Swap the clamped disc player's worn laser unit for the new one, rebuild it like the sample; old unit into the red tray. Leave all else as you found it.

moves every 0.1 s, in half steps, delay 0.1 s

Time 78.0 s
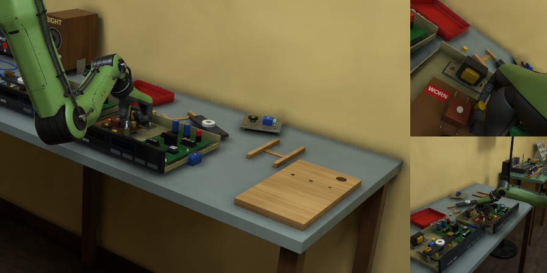C521 R466664684503600504565495576003t517533606i518558608m507544574r490540566e436628591

Rt503525484i505478483
Rt503526482i505476481m500500497r500500497
Rt503527481i505474480m500500497r500500497
R498494501t504527481i506474479m500500497r500500497
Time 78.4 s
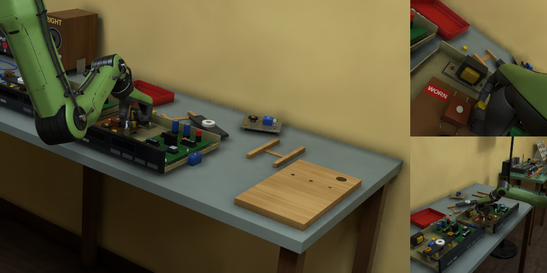C521 R466664684503600504565495576001t518535606i519558608m507544571r490540563e436628591

R500490503m500500497r500500497
R501486504m500500497r500501497
R499482506
R499476506502502499500t504527479i507474477m500500497r500501498
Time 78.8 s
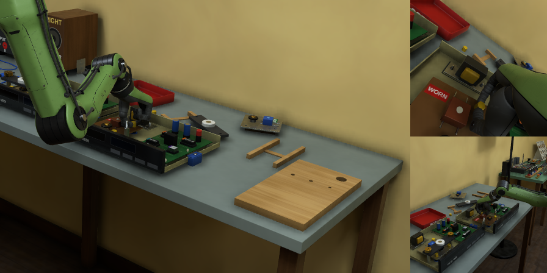C521 R466663684504600504565495576000t518537604i518558608m507544566r490541558e436628591

R498482501t504525483i507473477m500500497r500501498
R500484500500502500500
R500484500500502500500
R500490500m500501499r500501499
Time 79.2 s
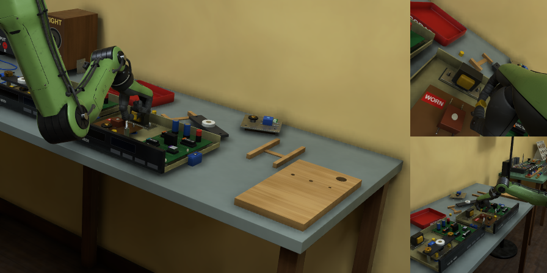C521 R466659684504600504566495575000t518538604i518558608m507544563r490542556e437628592

R500496500
hold
hold
R500482497500504500500t503522488i506475481
R499464496500506500500t502518491i505478485m500500499
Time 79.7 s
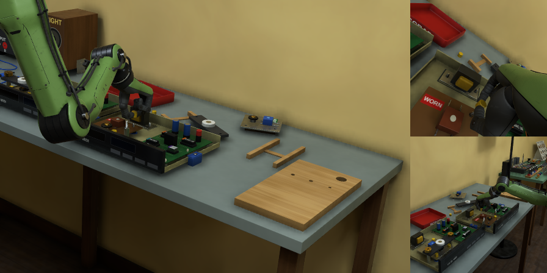C521 R466658684504600504566495575000t518538604i518558608m507545563r490543556e437628593

R499462498500506500500t501514494i504481488
R500468500t501512495i503484490
R500482500500502500500t502511496i503486491
Rt502510496i502487492m500500501
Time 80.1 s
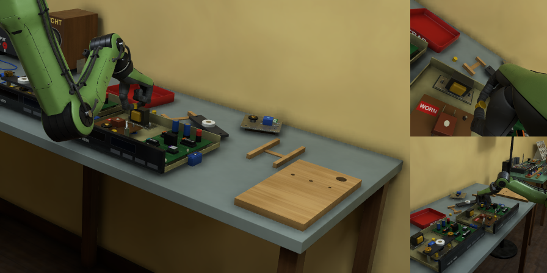C521 R466650684504600504569494572000t516536606i519557609m507545562r490543556e439627594

Rt502509496i502488492
Ri502488493
R500500503t502509496i501489493
R507496520t502509497
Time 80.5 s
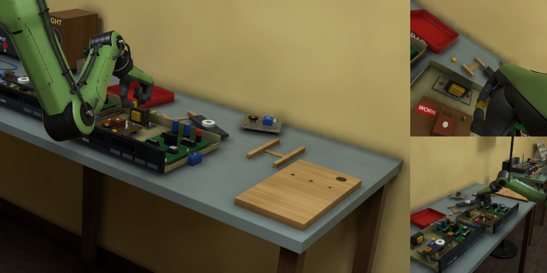C521 R466650684504600504569495572001t517535606i518557608m507545563r490543556e439627594

R514492539500498500500i502490494
R522492563500496500500t502509496
R528496579500494500500
R530498589500494500500
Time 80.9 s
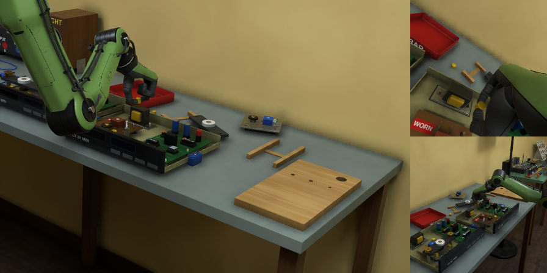C521 R470649694504600504568495573002t518534607i518557608m507545563r490543556e439625608

R533500590500494500500t501509496
R533502590502492499500
R532506588502492499500
R528526579502492499500
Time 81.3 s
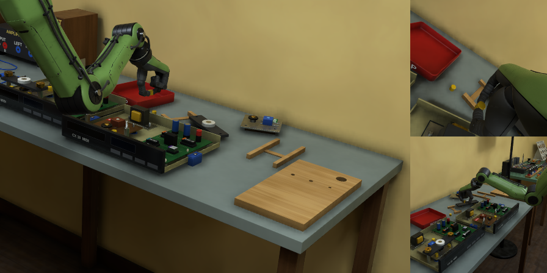C521 R477650714503600504564495577002t518534607i518557608m507545563r490543556e440619627

R524550564502492499500
R513564535500494500500
R505566511502496499500
R502558499502498499500
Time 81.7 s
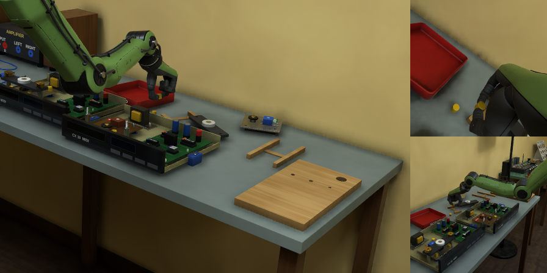C521 R481659726503600503560496580002t518534607i518557608m507545563r490543556e439614635

R500546497502498499500
R500534500
R500526500500498500500
R499518498
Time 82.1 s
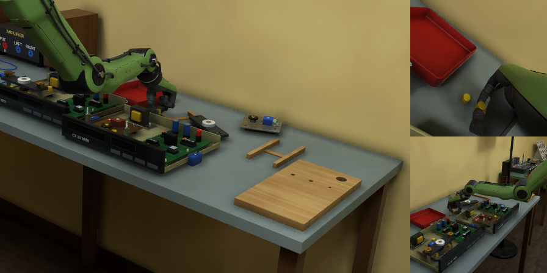C521 R481670726503600504559495581002t518534607i519556608m507545563r490543556e438614636

R500512500
R500506500
hold
hold
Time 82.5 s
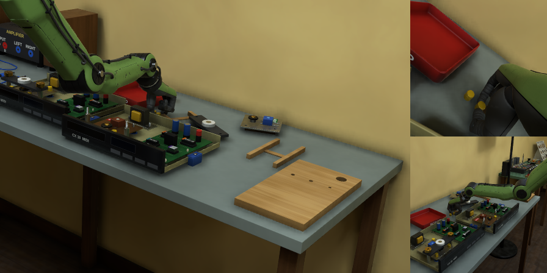C521 R481672726503600504558495581001t517534607i519556608m507545563r490543556e438614636

Rt501504499i501495498
Rt501500500i500499500
Rt500498500i500501500
Rt500497500i500502499
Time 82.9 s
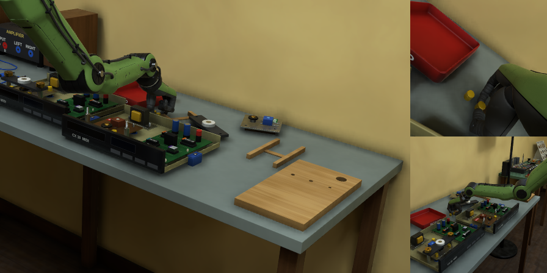C521 R481672726503600504558495581002t518534607i518557609m507545563r490543556e438614636

Rt500496500i500504499
Rt500496501
Rt500496501
Rt500496501
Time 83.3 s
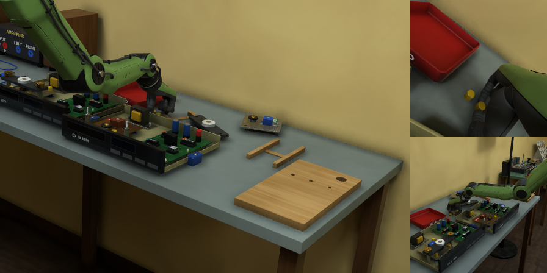C521 R481672726503600504558495581007t518531606i518561608m507545563r490543556e438614636

R502498499
R502490499t500497501
R500478500
R500468500t500502500i499502500m500499504r500499504
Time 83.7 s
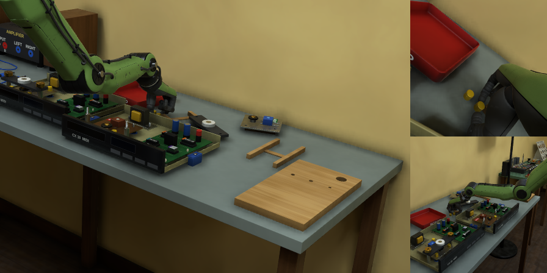C521 R481671726503600504558495581011t518527607i518562608m507545563r490543556e438615636

R500460500499500498500t500503500m500499506r500499505
R500454500m500500506r500499505
R497444492498500497500m500500506r500499505
R490430480499498496500m500499505r500499505
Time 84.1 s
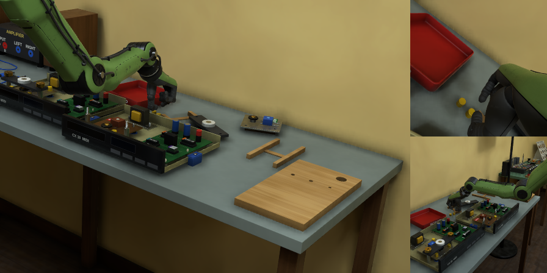C521 R481663726504600504558495581009t518529607i518563608m507544568r490542560e439615635

R482434459498498494500m500499504r500499504
R472454438495496494500
R466478423492494493500
R463492416492494493500
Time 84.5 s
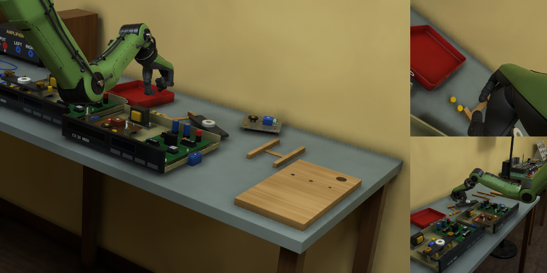C521 R477649715509600502556494583008t518530607i518564608m507543574r490540566e439621623

R462500414492492493500
R460502415492492493500
R463502416494492495500
R463502416494492495500
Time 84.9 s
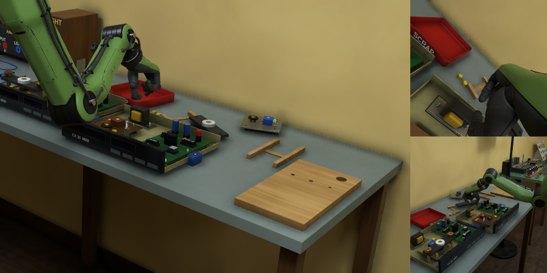C521 R469648696514599498551495586008t518530607i518564608m507543574r490540566e437627605

R462504414492490493500
R463502416494488492500
R464502420495488494500
R466504430494488495500
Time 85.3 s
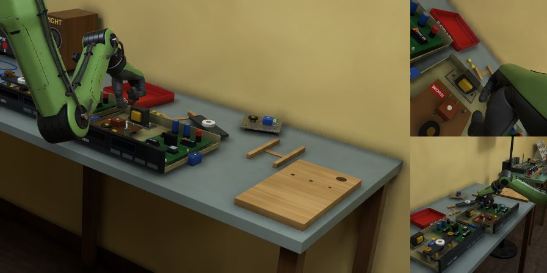C521 R462649679520598495544495590008t518530607i518564608m507543574r490540566e436628590

R474510444495488496500
R482516461498490497500
R489516478499494498500
hold
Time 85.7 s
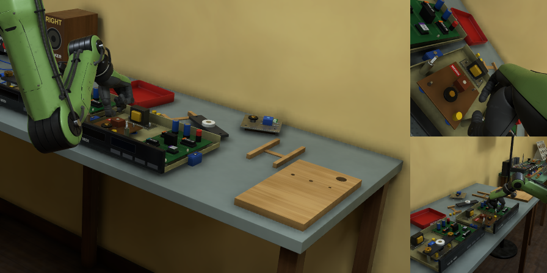C521 R456651665524597495536496593008t518530607i518564608m507543574r490540566e435626574

hold
hold
hold
R498518501500496500500
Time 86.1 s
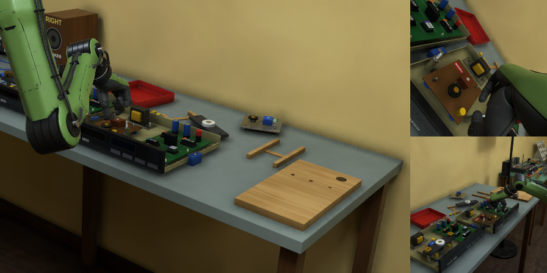C521 R456651665524597495535497593008t518530607i518564608m507543574r490540566e435626574

R500536503500494500500
R500542503500494500500
R498538501500494500500
R500530500500496500500
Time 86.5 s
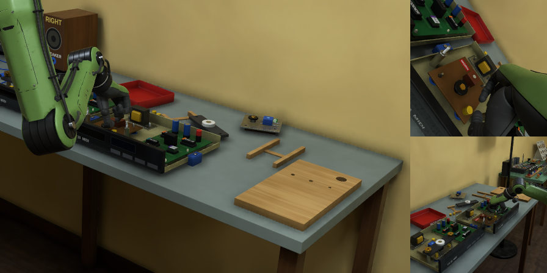C521 R456658666524597495532497595008t518530607i518564608m507543574r490540566e433626573

R500524500
R500518500500498500500
R500512500500498500500
R500506500
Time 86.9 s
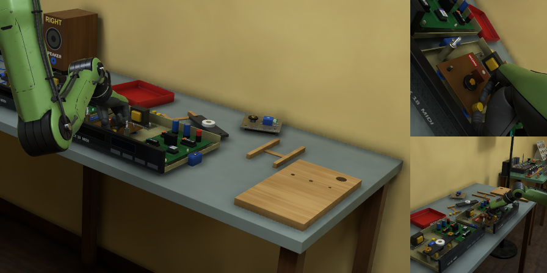C521 R456663666524597496530497595008t518530607i518564608m507543574r490540566e431627572

Rt500500499
hold
Rr500500501
Rt500504500i500496500
Ri500495500
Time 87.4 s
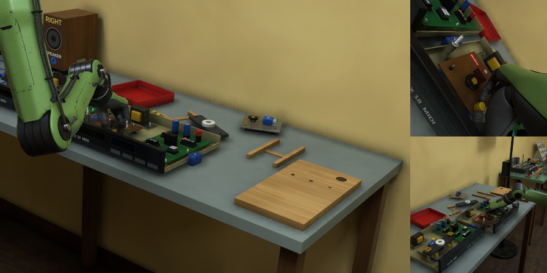C521 R456664666524597496529497596007t517531606i518563608m507543574r490540566e431627572

hold
Rt500498500i500495500
Rt501503498i501495498r500500499
Rt502515492i503486491m500500498r500500497
Rt503525484i505479483m500500497
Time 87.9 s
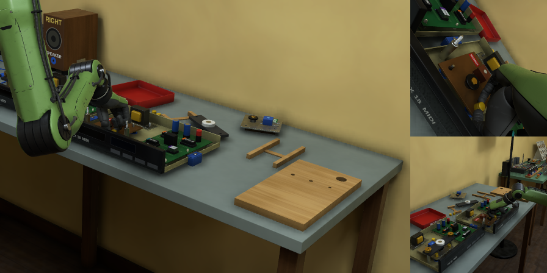C521 R456664666524597496530497595003t518532606i518558608m507543574r490540566e431627572

Rt503526482i505477481m500500497r500500497
Rt504527481i506475480m500500497r500500497
R498496501m500500497r500500497
R500490503m500500497r500500497
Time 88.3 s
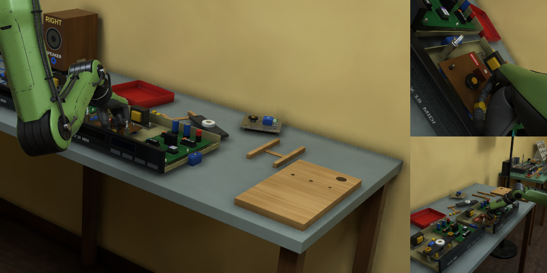C521 R456664666524597496530497595001t517535606i519558608m507543570r490541562e431627572

R498486504m500500497r500500497
R498482507
R496478505t504527479m500500497r500501497
R498482504500502500500
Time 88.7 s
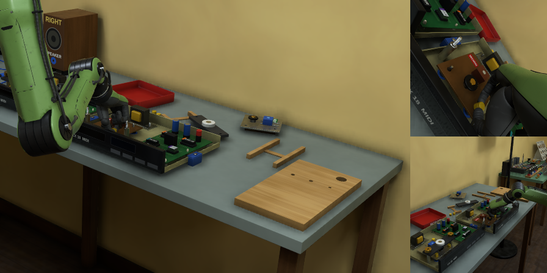C521 R456661666524597496530497595000t518536606i518558608m507543566r490541559e431627572

R500482503500504500500
R500482503t504525481m500501498r500501499
R500490500
R499496498
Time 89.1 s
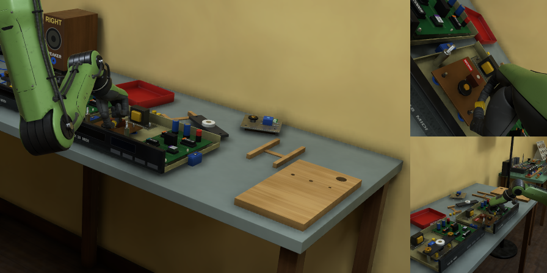C521 R456658667524597496531496595000t518536606i518558607m507544563r490542556e432627574

hold
hold
R503482498500504500500t504524482i506476482m500501500r499501499
R504464495500508500500t503520486i505479486m500501499
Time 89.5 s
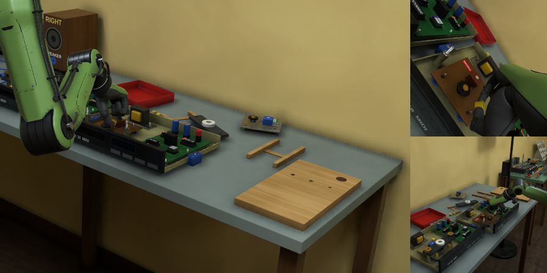C521 R456657666524597495532497595000t518536606i518558607m507544563r490542556e433627574

R502462496500506500500t502516489i504483489
R500470500500504500500t501513492i503486492
R500482500t501511494i502488494
R500494500t501509495i502490494
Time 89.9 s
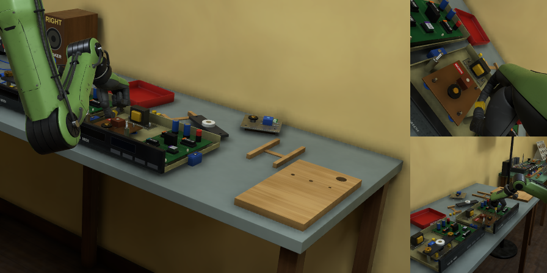C521 R456650666524597495536496593001t517535606i518557608m507545562r489543555e435626575

Ri502491495
Rt502508496
R503500500500502500500t502507497i502492496m500500501
R518496504499506498500i501493496
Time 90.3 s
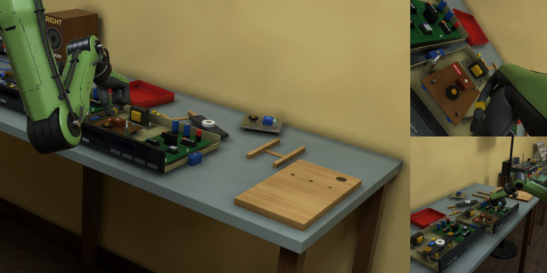C521 R456650666524597495536496593002t517535606i519557607m507545562r489543555e435626575

R539492509498510497500
R562492514496518495500
R582496517496522495500
R590498518495524494500
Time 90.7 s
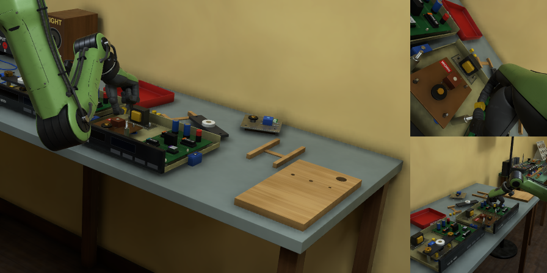C521 R466648668526596490545497589002t518534606i519557607m507545563r489543555e444624581

R593498519495524494500i501494497
R593498519495522494500
R593498519495520494500
R593496519495518494500
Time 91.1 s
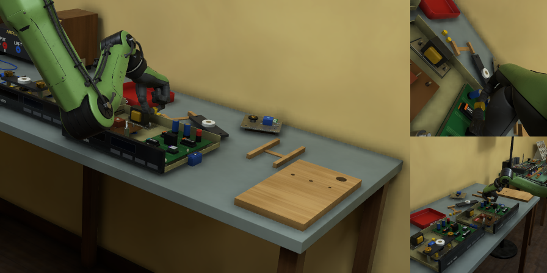C521 R487649672527595482560498580002t518534606i518557607m507545563r489543555e453619591

R595496518495516494500
R595498518495512494500
R593498519495508494500
R591498520495504494500
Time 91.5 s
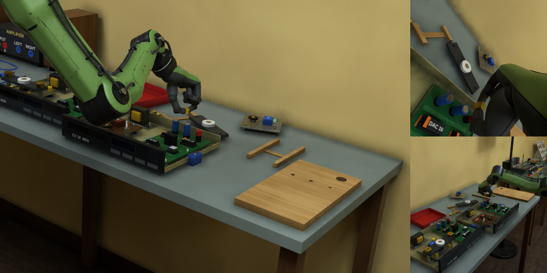C521 R507648676528593475568499573002t518534606i518557607m507545563r489543555e459614601

R593498519495502494500
R593500519495500494500
R590506518495496494500
R582526517496490495500
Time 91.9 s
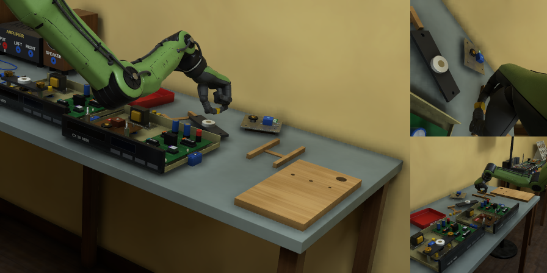C521 R528649680531590471569499572002t518534606i518557607m507545563r489543555e464608612

R567548513496486495500
R536564508498484497500
R511570505499484498500
R500560500502488499500
